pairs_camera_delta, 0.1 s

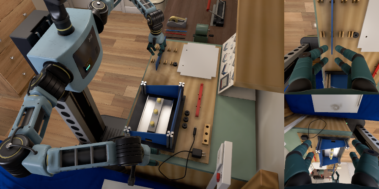R -4 216 776, 14 32 94, -98 -9 18, 100, tips 18 -58 131, 19 58 131, -19 58 131, -19 -58 131. L 85 -248 1266, 8 61 79, 96 18 -24, 16, tips 19 16 131, 19 -16 131, -19 -17 131, -19 16 131. Base. Camera 1793, -9 -60 -79

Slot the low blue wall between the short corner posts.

R: position x=+1 y=+0 z=+0 grip=-1 thumb thumb_x=+0 thumb_y=+0 thumb_z=+0 index index_x=+0 index_y=+0 index_z=+0 middle middle_x=+0 middle_y=+0 middle_z=+0 ring ring_x=+0 ring_y=+0 ring_z=+0 | L: position x=+2 y=+6 z=+13 rotation rx=+0.2 ry=-0.2 rz=-0.4 index index_x=+0 index_y=-1 index_z=+0 middle middle_x=+0 middle_y=+0 middle_z=+0 ring ring_x=+0 ring_y=+1 ring_z=+0 | base forward=+0 left=+0 turn_left=+0.0
